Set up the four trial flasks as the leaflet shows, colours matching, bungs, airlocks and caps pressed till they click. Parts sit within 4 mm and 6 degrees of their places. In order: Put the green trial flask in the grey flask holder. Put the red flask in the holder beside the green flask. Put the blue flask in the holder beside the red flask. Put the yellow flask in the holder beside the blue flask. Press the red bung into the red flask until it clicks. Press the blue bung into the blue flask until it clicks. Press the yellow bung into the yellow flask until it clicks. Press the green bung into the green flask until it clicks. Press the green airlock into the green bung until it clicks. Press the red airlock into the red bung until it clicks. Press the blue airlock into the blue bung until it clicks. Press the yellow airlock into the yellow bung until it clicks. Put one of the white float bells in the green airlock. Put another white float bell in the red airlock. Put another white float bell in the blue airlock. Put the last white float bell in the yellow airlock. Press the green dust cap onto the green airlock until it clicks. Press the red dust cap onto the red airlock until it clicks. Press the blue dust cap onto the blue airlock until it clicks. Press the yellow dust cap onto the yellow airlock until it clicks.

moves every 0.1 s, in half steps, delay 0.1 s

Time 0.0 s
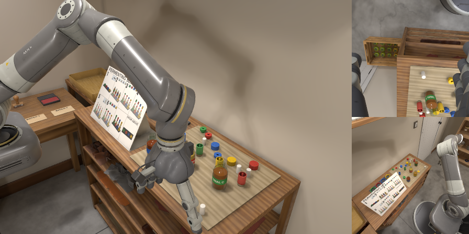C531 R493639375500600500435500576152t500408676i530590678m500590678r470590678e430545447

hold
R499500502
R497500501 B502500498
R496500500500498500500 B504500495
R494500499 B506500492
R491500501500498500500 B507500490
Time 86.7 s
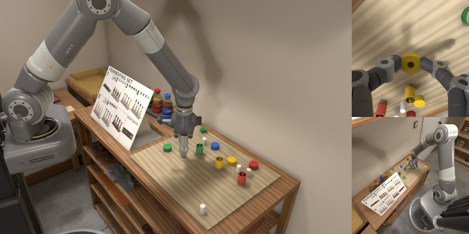C531 R503673481500600503501497600024t500475675i530599675m500523677r470598675e444530451

R505472602
R505472602502498500500
R505472602
R505474602500498500500
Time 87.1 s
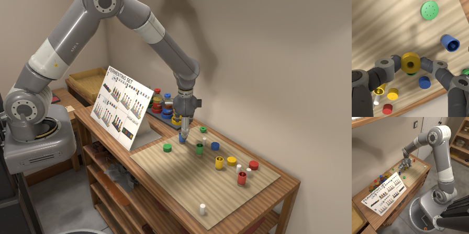C531 R505667503500600503499497600024t500475675i530597676m500523677r470598676e443531461

R503474604
R503474604500498498500
R501474601
R501474603502498500500
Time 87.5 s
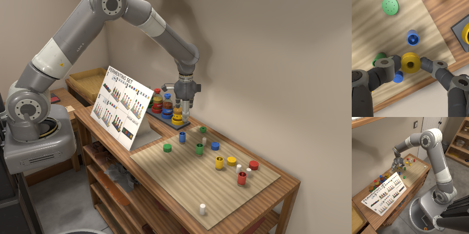C531 R505661527500600503498497600024t500475675i530597676m500523677r470598676e443534472

R499476603
R494480604500498500500
R488484603
R478490602502498498500
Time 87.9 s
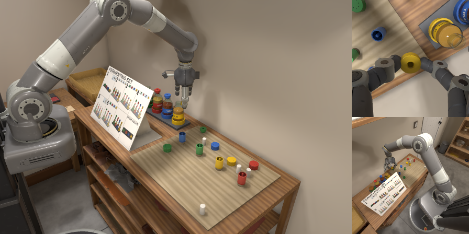C531 R504656550499600503497497600024t500475675i530597676m500523677r470598676e444541483

R472498593
R473510571
R483518548
R493514521
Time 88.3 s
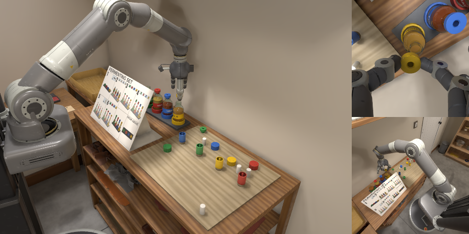C531 R499657568500600503496497600024t500475675i530597676m500523677r470598676e443548494

hold
hold
R500498500
R500500502
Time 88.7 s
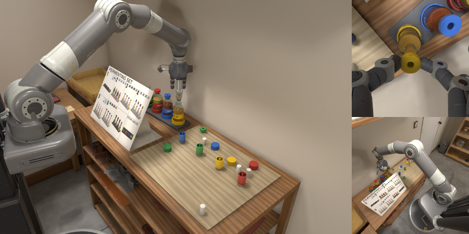C531 R498658570500600504496496600024t500475675i530597676m500523677r470598676e443549496

R500504500
R498510500
R498512500
R500510500
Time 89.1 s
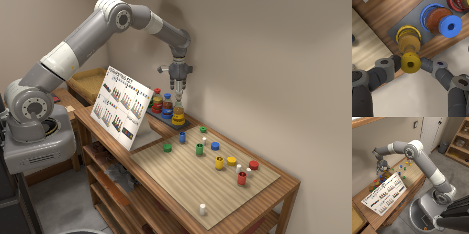C531 R498659570500600504496496600024t500475675i530597676m500523677r470598676e443549496

R500510500
R500510500
R500510500
R500510500
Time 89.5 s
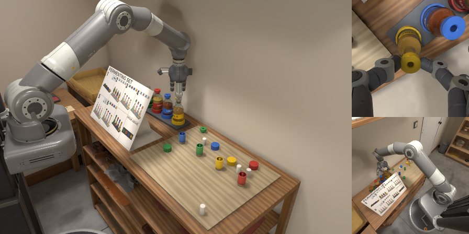C531 R498662570500600504496496600024t500475675i530597676m500523677r470598676e443551497

R500510498
R500512498
R500512500
R500510500
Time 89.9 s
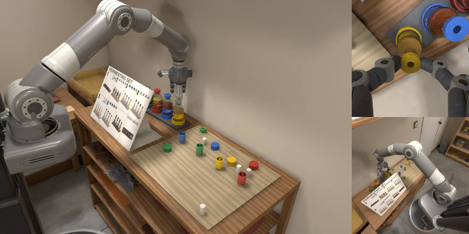C531 R498664570500600504496496600024t500475675i530597676m500523677r470598676e444551497

R500510500
R500514500
R500518500
R500522500t500526489m500459479r500500499
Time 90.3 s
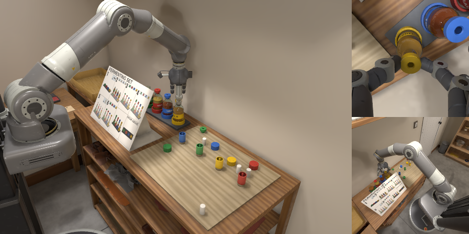C531 R498665570501600504496496600024t500476675i530597676m500523677r470598676e444552497

R500526500498500502500m500458478
R502502502500500500500t500528488m500457478r500499500
R500500500500500500500r500497501
hold
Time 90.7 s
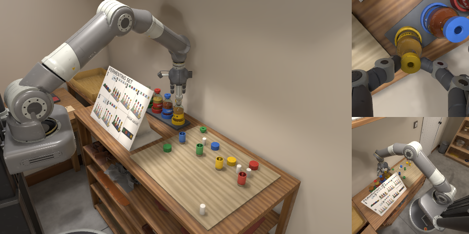C531 R499665571501600504496496600024t500475675i530597676m500523677r470597675e444552497

hold
hold
hold
R500500498498498502500t500523490m500464483
Rt500509497m500485495
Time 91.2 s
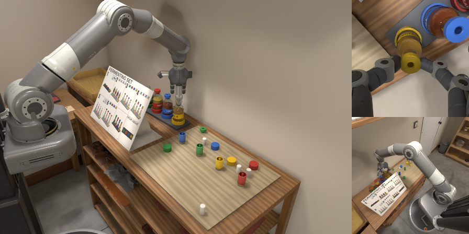C531 R498665570500600504496496600024t500475675i530597676m500523677r470595676e444552497

R500500500500498500500t500499500m500500501
Rt500498500m500502500
Rt500497500m500503500
Rt500497500m500503500
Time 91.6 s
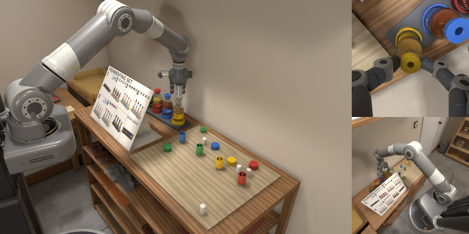C531 R498665570500600504495496600029t500473675i530597676m500525678r470595676e444552497

Rt500491500i500512493m500509500r500514493
Ri500520488r500520489
Ri500520487m500506500r500520488
Ri500513490r500516489
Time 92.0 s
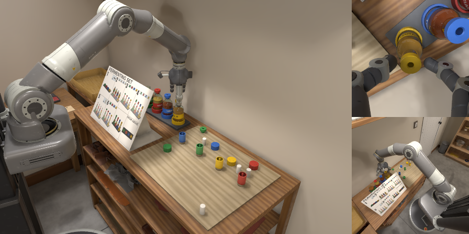C531 R498665570500600504495496600044t500465675i530612668m500533678r470609669e444552497

R500494500t500498500i500506495m500502500r500511491
R500472500t500498501i500508493r500508494
R499452496500502500500
R499454478500512502500i500507493r500505496
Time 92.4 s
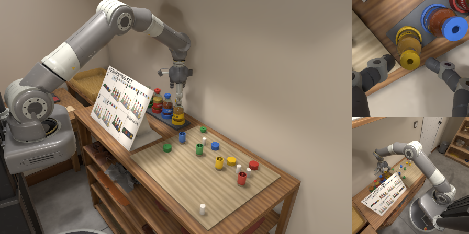C531 R498661570500600504495496600049t500463676i530619662m500535678r470621661e444551497

R502470460500522502500i500505496
R504486458500530502500i500505496r500502498
R501494464499532504500
R501498470499534504500i500501499
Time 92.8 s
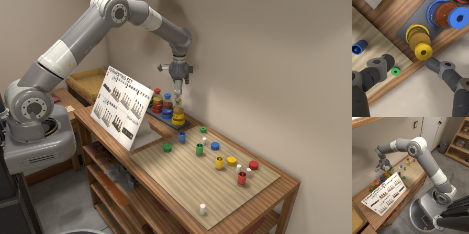C531 R499655562499600504514496599050t500462676i530624658m500536678r470624657e441544492

R502500472499534504500i500501499
R500498472501534504500
R502500472502534502500
R502500474500534502500
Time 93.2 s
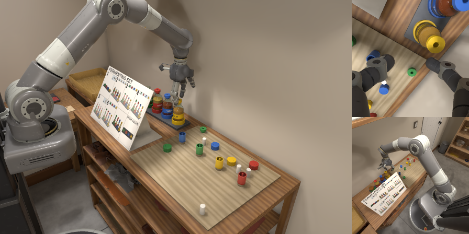C531 R499655556498600505540496592050t500462676i530623658m500536678r470624657e440541489

R502500476500534502500
R504504476502534502500
R506504477502534502500
R509504479502534502500
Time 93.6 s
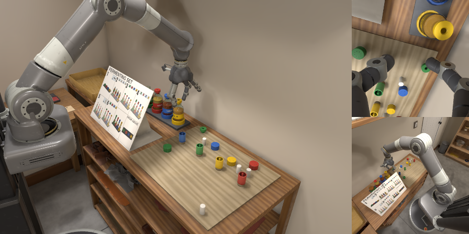C531 R500656551498600506563496578050t500462676i530623658m500536678r470624657e439538487

R511506481502534502500
R513510482502534502500
R515510482504534503500
R518512487504534503500
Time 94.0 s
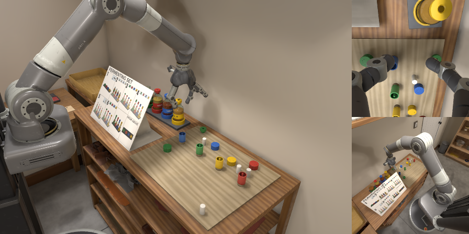C531 R502657547498600509582497558050t500462676i530623658m500536678r470624657e438538486

R520514489502534500500
R521514493502534500500
R521514497502534500500
R523514497504534501500
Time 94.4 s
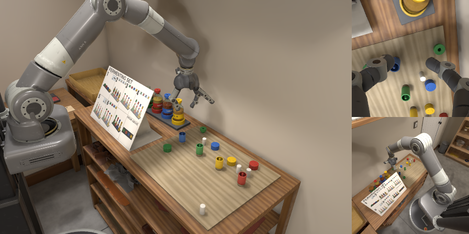C531 R507660544500599511594497534050t500462676i530623658m500536678r470624657e440539487

R522516499504534501500
R524516502502534500500
R522516503502534498500
R521518505504534499500
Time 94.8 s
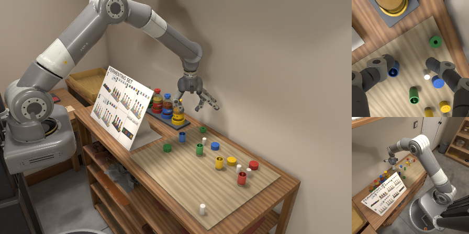C531 R512664545502599512600497507050t500462676i530623658m500536678r470624657e441542489

R523516506504534499500
R525516506502534498500
R525518506502534498500
R527520508504532499500
